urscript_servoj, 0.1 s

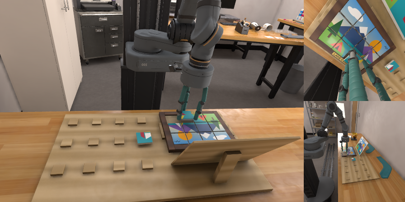R joints -53 55 18 138 -8 27 -95, 404 116 59, 0 -1 -100, 100 -4 0, 59. Torso joints 735. Base. Camera 931 -130 483, -81 16 -56, 14 99 8
servoj([-0.9306, 0.9604, 0.3214, 2.4104, -0.1394, 0.4719, -1.6620])
rq_move(138)
set_torso([0.735])
set_base([0.000, 0.000, 0.0000])

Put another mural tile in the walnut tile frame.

servoj([-0.9537, 0.9863, 0.3359, 2.4099, -0.1107, 0.4500, -1.7184])
rq_move(159)
